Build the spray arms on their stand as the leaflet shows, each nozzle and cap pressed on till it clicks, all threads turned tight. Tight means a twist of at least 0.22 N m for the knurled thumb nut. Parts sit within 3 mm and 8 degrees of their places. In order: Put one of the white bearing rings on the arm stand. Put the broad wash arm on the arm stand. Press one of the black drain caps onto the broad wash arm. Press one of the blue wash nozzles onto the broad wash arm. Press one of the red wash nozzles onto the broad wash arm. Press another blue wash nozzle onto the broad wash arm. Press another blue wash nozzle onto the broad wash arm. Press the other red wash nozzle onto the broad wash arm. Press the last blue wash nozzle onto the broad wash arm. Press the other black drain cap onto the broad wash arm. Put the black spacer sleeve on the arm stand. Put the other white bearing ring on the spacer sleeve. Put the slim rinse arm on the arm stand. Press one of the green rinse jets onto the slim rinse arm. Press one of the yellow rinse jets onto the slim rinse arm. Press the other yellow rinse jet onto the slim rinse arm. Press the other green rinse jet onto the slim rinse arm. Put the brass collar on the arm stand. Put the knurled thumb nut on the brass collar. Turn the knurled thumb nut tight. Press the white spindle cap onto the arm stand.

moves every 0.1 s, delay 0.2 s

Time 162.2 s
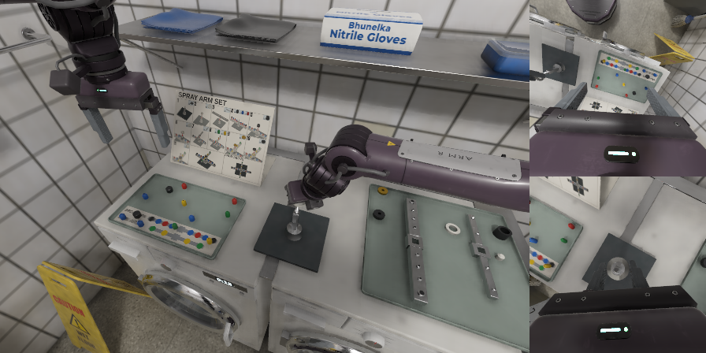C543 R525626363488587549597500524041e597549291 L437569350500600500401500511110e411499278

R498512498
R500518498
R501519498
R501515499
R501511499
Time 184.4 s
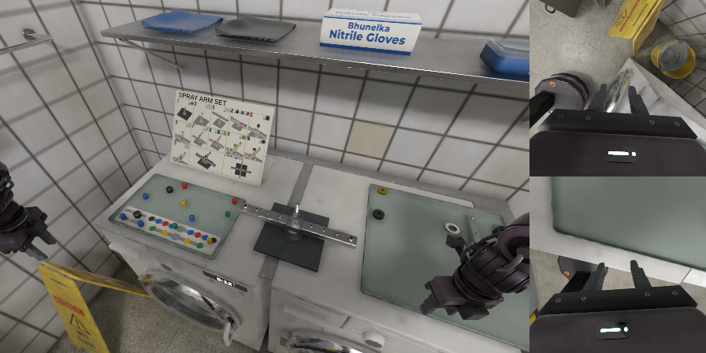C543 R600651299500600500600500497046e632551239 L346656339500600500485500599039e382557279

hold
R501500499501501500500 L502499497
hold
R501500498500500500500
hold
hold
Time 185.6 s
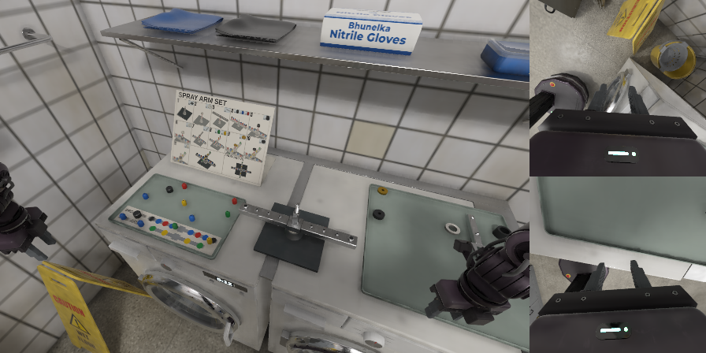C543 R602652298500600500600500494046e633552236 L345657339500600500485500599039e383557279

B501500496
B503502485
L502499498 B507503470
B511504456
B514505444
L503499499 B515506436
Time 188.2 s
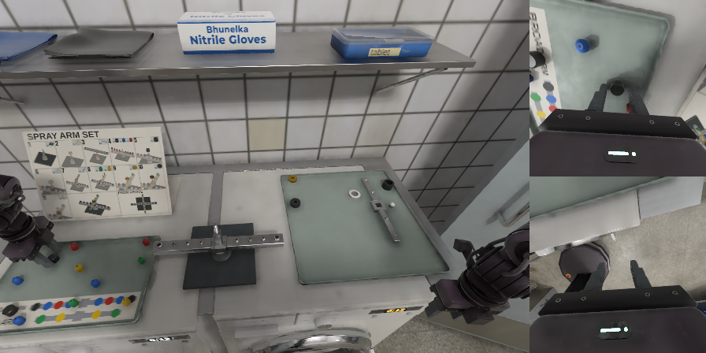C543 R602652298500600500600500494046e633552236 L345666339500600500485500599039e385562281

L502499497500500500461
hold
hold
hold
hold
hold
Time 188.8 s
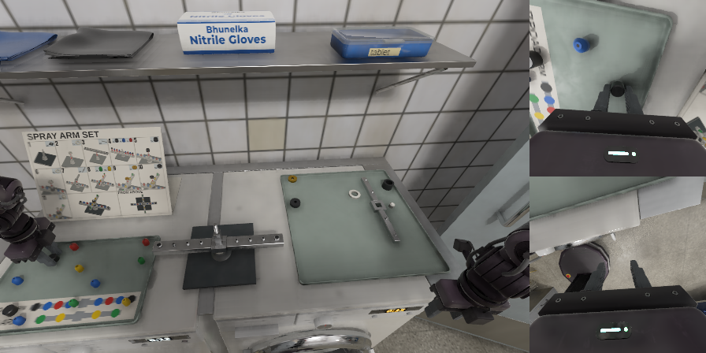C543 R602652298500600500600500494046e633552236 L345667339500600500485500599023e385563281

L502497498
L503488497
L508478497
L523473495
L539473494500501500500
L548476493
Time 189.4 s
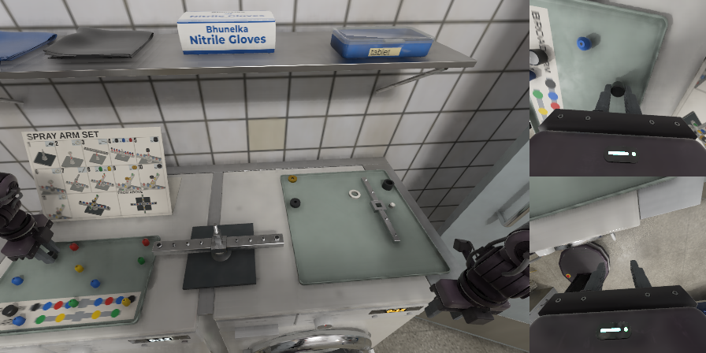C543 R602652298500600500600500494046e633552236 L347662338500600500485500599023e383559279

L553480493
L555483493
L554485493499501500500
L554486493
Re498499507 L554486493500501499500e503495507
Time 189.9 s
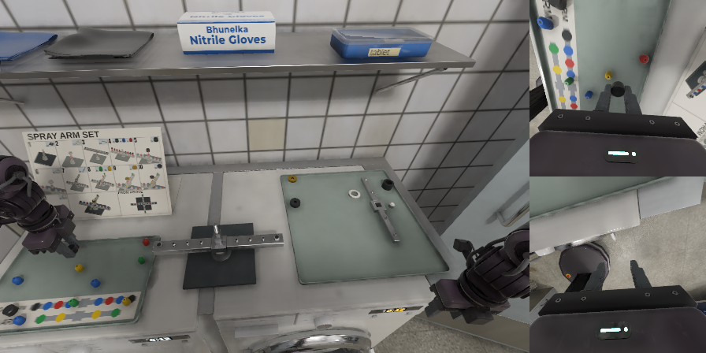C543 R602652298500600500600500494046e633552236 L372650336499600501486499599023e376554266

L554486493
L555487493
L555487494
L555486494499501500500
L555486493e512495525
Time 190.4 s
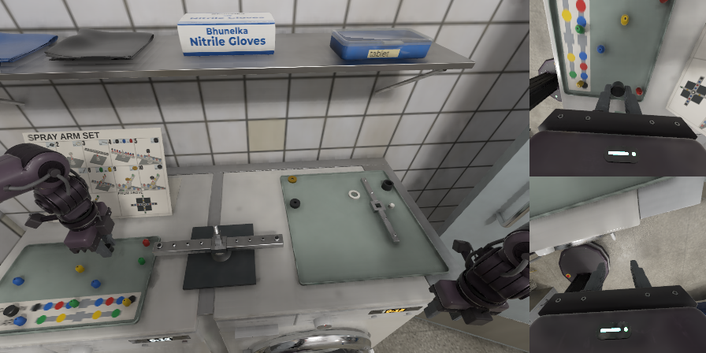C543 R602653298500600500600500494046e633553236 L401643333500600501487499599023e376553266

L555487493e515490528
L554487494500501500500e519482531
L554487495e523478533
L555488497e527478534
L556491498500501499500e534477535
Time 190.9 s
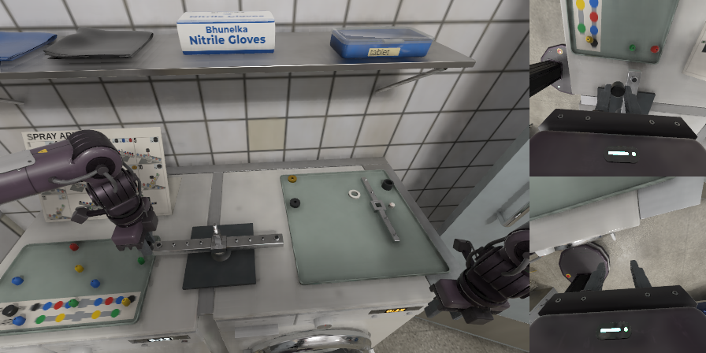C543 R602652298500600500600500494046e633553236 L431636330499600500489500599023e382547279

L555493501e538480534
L555494504e542490534
L555497507e544496532
L555500509500501500500
L554502512
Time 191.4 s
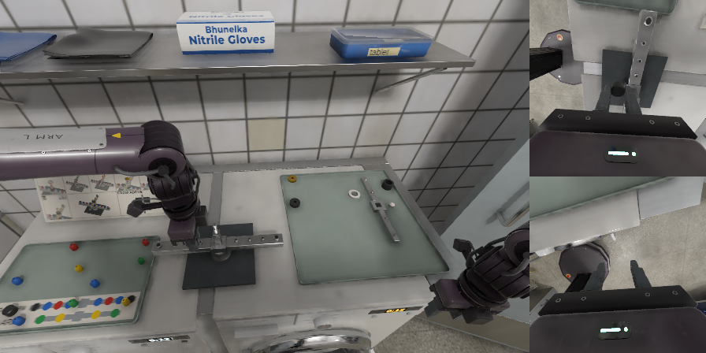C543 R602652298500600500600500494046e632553236 L461631331499600500490500599023e401537297

L553506515
L552508517
L550509519501501499500e554509515
L549510519e553508510
L545512517
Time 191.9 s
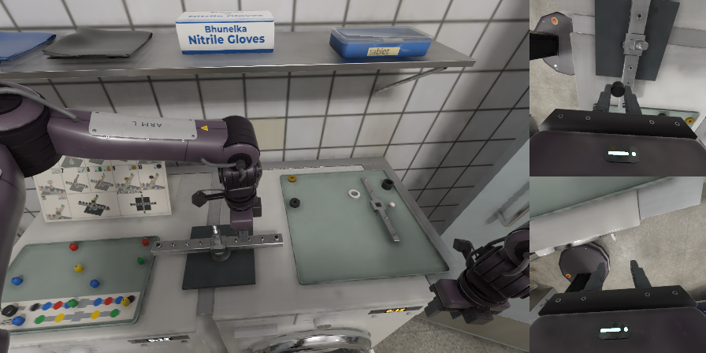C543 R601652298500600500600500494046e632553236 L490633339499600500490500600023e427538311

L531513511500501500500
L516512505
L506507502
hold
L500500498501500500500
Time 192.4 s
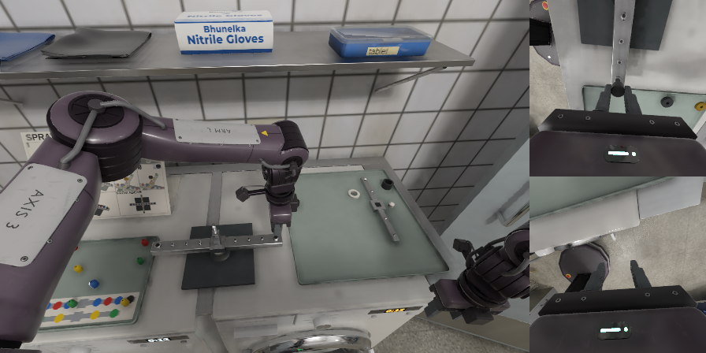C543 R601652297500600500600500494046e631553235 L509640347500600499492501600023e448543313

hold
hold
hold
hold
hold
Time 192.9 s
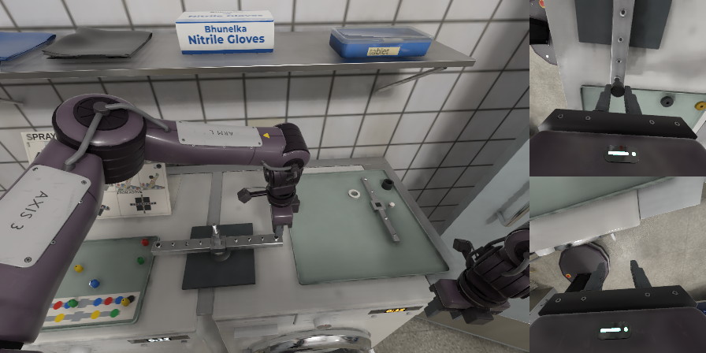C543 R601652298500600500600500494046e632553236 L510641347500600500492500600023e449543314

L499500499
hold
hold
hold
L500504497
L500511496
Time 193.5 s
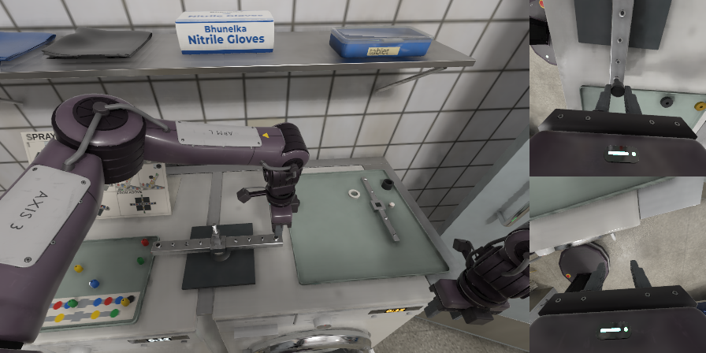C543 R601652298500600500600500494046e632553236 L509641348500600500492500600023e449544314

L499514496
L500513497
L500510498
L501507499500500500500
L501505499
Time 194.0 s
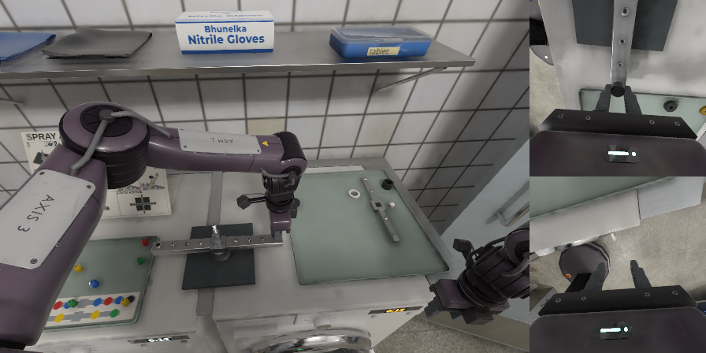C543 R601652298500600500600500494046e632553236 L509646347500600500492500600023e449547314

L500504498
L500506498500500502500
L501510498500500504500
L502511498500500505500
L501508498
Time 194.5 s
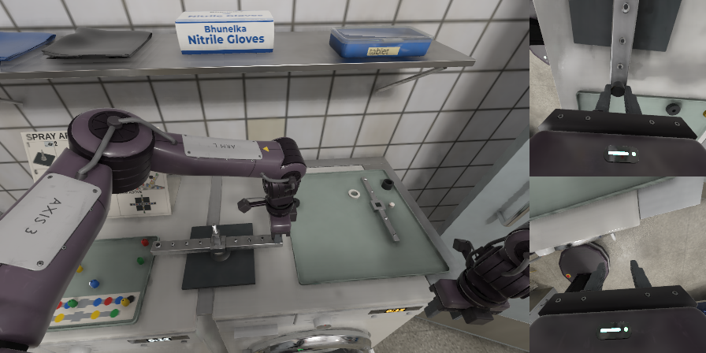C543 R601652298500600500600500494046e632553236 L509650347499600500492500600023e450549314

hold
L500503498
L500504498
hold
hold
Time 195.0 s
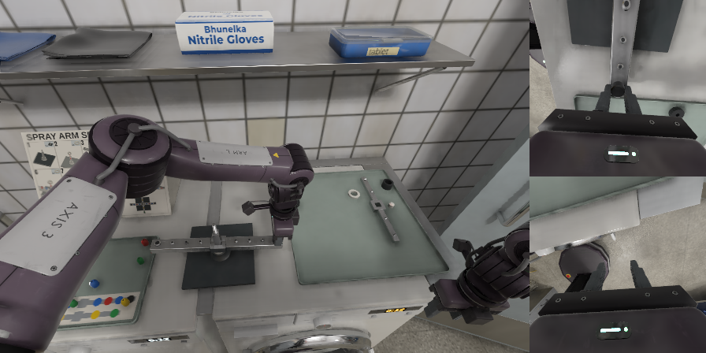C543 R601652298500600500600500494046e632553236 L509652347495600500492499600023e455551314

L500504498499500500500
L500505498
L500506498
L500506498
L500507497
hold
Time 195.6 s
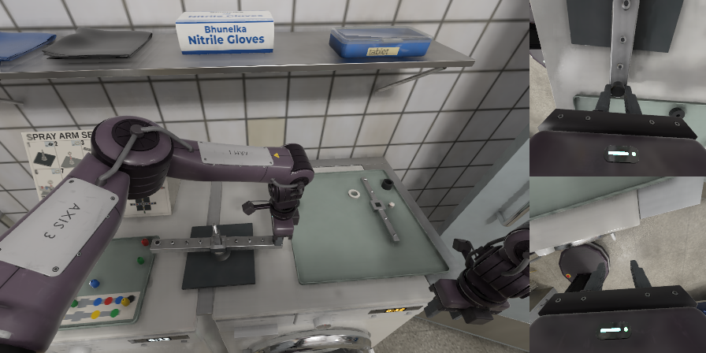C543 R601652298500600500600500494046e632553236 L509653347494600500492500600023e455551314

hold
hold
L499502498500500498500
L499497498500500496500
L498493498500500496500
L498491498500500496515
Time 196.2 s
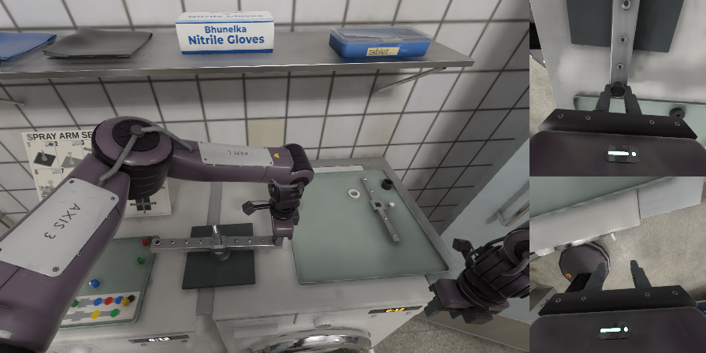C543 R601652298500600500600500494046e632553236 L509653347495600500492500600023e454551314

L498493498
hold
hold
hold
hold
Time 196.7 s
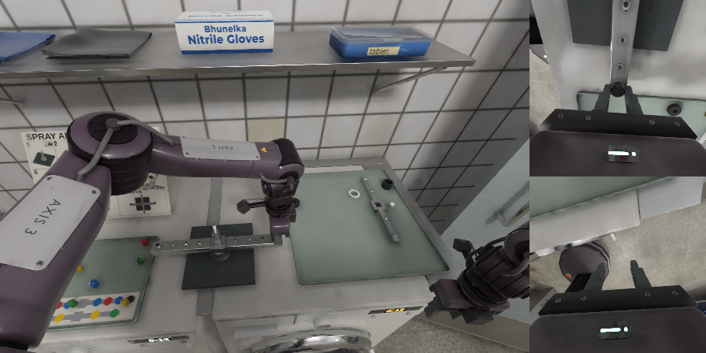C543 R601651297500600500600500494046e632553235 L509650347501600500492500600033e449549314

L501498498
L499490498
L495482496
L483481488
L469485479500500500495
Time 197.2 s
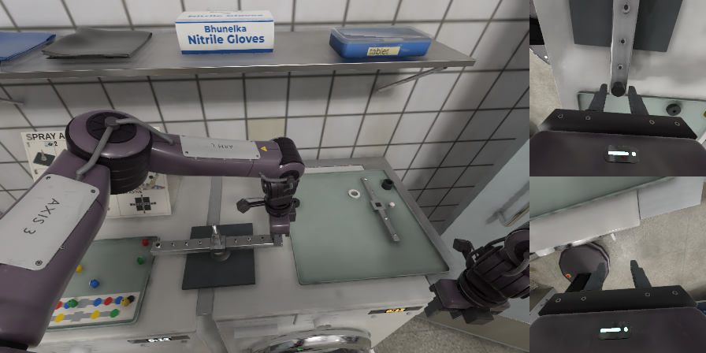C543 R601652297500600500600500494046e632553235 L508648347500600500492501600038e448548314

L459492474e458491495
L456499472
L455503473
L454505474
L452505477
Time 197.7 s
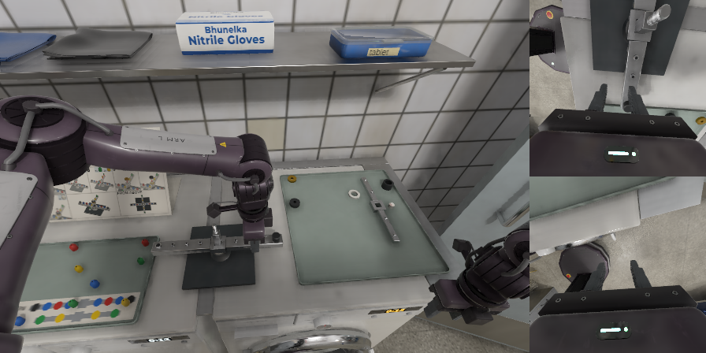C543 R601652298500600500600500494046e632553236 L491642337501600500492500600033e428543312

L450505480e457500478
L449505484e459500475
L449505487e460502472
L448505489e464504470
L448505491
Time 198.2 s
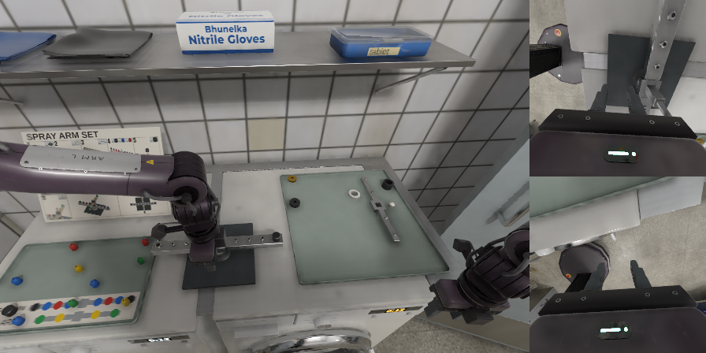C543 R601652298500600500600500494046e632553236 L464645325501600500492500600033e402543300

L448505493
L448505494e471513463
L447505496
L447505497
L447505497
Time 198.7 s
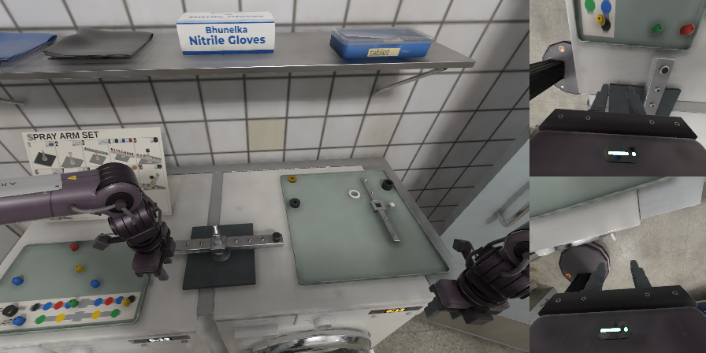C543 R602652298500600500600500494046e633553236 L435648321501600500492500600033e382548279

L447505497
L448505497
L448506497
L450507497
L454508497
